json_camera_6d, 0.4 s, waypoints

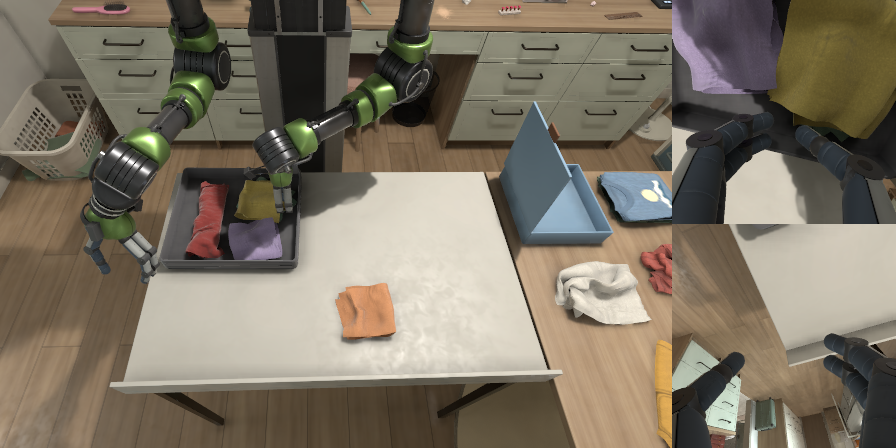R -423 94 770, -1 85 52, 99 10 -14, 77, tips 0 -48 145, 12 46 146, -12 46 146. L -134 -57 996, -2 65 76, -12 -76 64, 22, tips 0 20 146, 12 -18 146, -12 -19 146. Base. Camera 868, 3 -55 -83
{"right": {"position": [-0.423, 0.094, 0.770], "rotation": [0.169, -0.515, 0.840, 0.986, 0.099, -0.137], "gripper": 0.077, "thumb": [0.000, -0.048, 0.145], "index": [0.012, 0.046, 0.146], "middle": [-0.012, 0.046, 0.146]}, "left": {"position": [-0.134, -0.057, 0.996], "rotation": [-0.993, 0.076, -0.089, -0.116, -0.756, 0.644], "gripper": 0.022, "thumb": [0.000, 0.020, 0.146], "index": [0.012, -0.018, 0.146], "middle": [-0.012, -0.019, 0.146]}, "base": [0.000, 0.000, 0.000]}

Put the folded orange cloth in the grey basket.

{"right": {"position": [-0.423, 0.094, 0.770], "rotation": [0.168, -0.515, 0.840, 0.986, 0.100, -0.136], "gripper": 0.078, "thumb": [0.000, -0.048, 0.145], "index": [0.012, 0.047, 0.146], "middle": [-0.012, 0.047, 0.146]}, "left": {"position": [-0.132, -0.058, 0.973], "rotation": [-0.882, 0.378, -0.282, -0.470, -0.662, 0.584], "gripper": 0.022, "thumb": [0.000, 0.020, 0.146], "index": [0.012, -0.019, 0.146], "middle": [-0.012, -0.019, 0.146]}, "base": [0.000, 0.000, 0.000]}
